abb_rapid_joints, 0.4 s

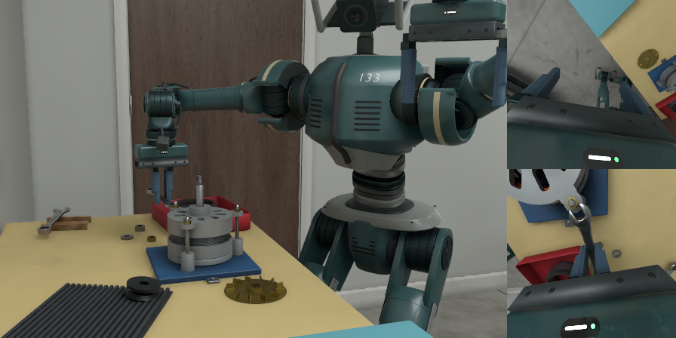R joints 79 70 -80 119 -93 91 -15, 388 -301 110, 1 1 -100, 90 -44 0, 13. L joints 141 52 -122 83 -62 104 -154, 455 352 356, 0 0 -100, 0 -100 0, 110. Torso joints 355. Base. Camera 1206 612 381, -77 -61 -17, -62 78 1
T_ROB_R: MoveAbsJ [79.2,70.1,-79.9,119.0,-93.3,91.2,-15.2], vmax, fine, tool0;
T_ROB_R: g_MoveTo 13.2;
T_ROB_L: MoveAbsJ [141.0,51.8,-122.1,82.9,-62.1,103.9,-154.1], vmax, fine, tool0;
T_ROB_L: g_MoveTo 110.0;
Set_torso [355.3];
Set_base [0.0,0.0,0.0];

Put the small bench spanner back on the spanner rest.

T_ROB_R: MoveAbsJ [80.6,70.3,-78.7,119.0,-91.7,93.2,-13.8], vmax, fine, tool0;
T_ROB_R: g_MoveTo 0.3;
Set_base [-0.1,0.0,0.0];
